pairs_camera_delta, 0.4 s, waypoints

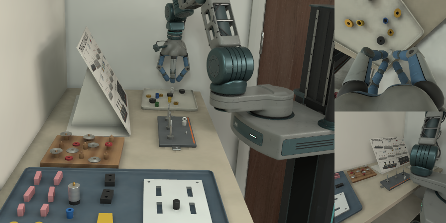R 23 -138 1771, -4 93 37, 4 -36 93, 26, tips 0 -22 157, 22 0 157, 0 23 157, -22 0 157. Base. Camera 504, 4 -95 -32

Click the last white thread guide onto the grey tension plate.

position x=-2 y=+39 z=+18 rotation rx=-0.1 ry=+1.3 rz=+0.5 grip=-1 thumb thumb_x=+0 thumb_y=-1 thumb_z=+0 index index_x=+0 index_y=+0 index_z=+0 middle middle_x=+0 middle_y=+0 middle_z=+0 ring ring_x=+0 ring_y=+0 ring_z=+0 | base forward=+0 left=+0 turn_left=+0.0
